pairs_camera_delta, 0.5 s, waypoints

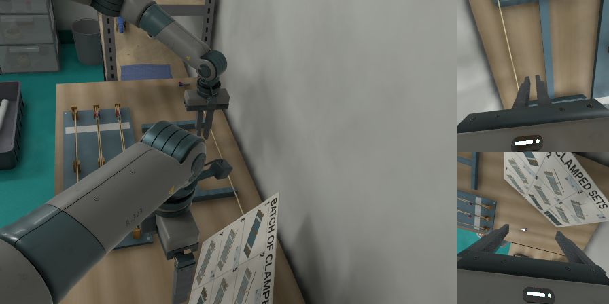R -107 187 678, -14 71 69, 41 67 -62, 128. L -86 -55 1276, -15 72 68, -95 9 -31, 15. Base. Camera 917, 14 -71 -69

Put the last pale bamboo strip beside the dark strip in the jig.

R: position x=+0 y=+0 z=+0 | L: position x=+48 y=+4 z=+24 rotation rx=+0.5 ry=+0.6 rz=-0.4 | base forward=+0 left=+0 turn_left=+0.0
